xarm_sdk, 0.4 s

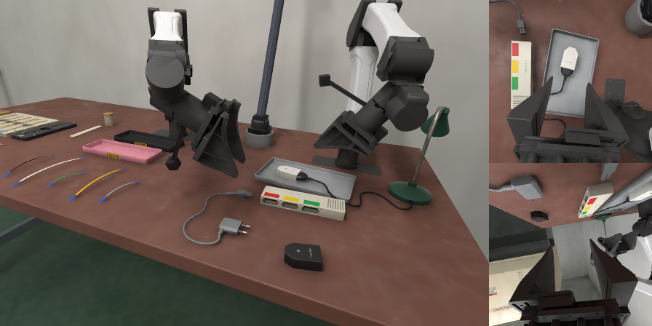R 432 89 913, -15 87 -47, -99 -17 -1, 66. L 222 226 921, -5 -53 -84, -100 9 0, 60. Camera 869 266 1135, -85 -31 -42, -36 93 4
right.set_servo_cartesian([432.1, 89.1, 913.4, -178.8, 61.8, -79.1])
right.set_gripper_position(748)
left.set_servo_cartesian([222.5, 225.6, 920.7, -179.8, -32.5, -95.4])
left.set_gripper_position(683)

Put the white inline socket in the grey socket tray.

right.set_servo_cartesian([432.1, 89.3, 913.3, -178.8, 61.8, -79.1])
left.set_servo_cartesian([221.5, 227.5, 929.1, -180.1, -32.6, -95.2])
